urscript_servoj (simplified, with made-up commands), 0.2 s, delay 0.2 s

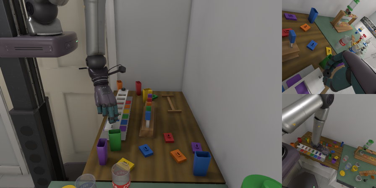R joints 34 64 4 125 32 -46 3, 348 -227 103, 0 0 -100, 40 -92 0, 17, tips 15 31 124, 24 63 125, 6 64 125, -10 42 56, -22 42 51. Torso joints 946. Camera 438 -843 493, 4 91 -42, 100 -4 1
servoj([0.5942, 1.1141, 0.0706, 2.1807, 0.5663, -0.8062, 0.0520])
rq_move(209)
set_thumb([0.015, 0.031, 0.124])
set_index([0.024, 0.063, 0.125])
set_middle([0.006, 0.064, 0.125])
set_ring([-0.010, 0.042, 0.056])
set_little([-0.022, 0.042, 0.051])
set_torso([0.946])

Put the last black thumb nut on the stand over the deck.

servoj([0.5873, 1.1394, 0.0717, 2.1665, 0.5695, -0.8168, 0.0565])
rq_move(248)
set_thumb([0.017, 0.048, 0.119])
set_index([0.023, 0.055, 0.123])
set_middle([0.006, 0.055, 0.122])
set_ring([-0.010, 0.042, 0.057])
set_little([-0.021, 0.041, 0.052])
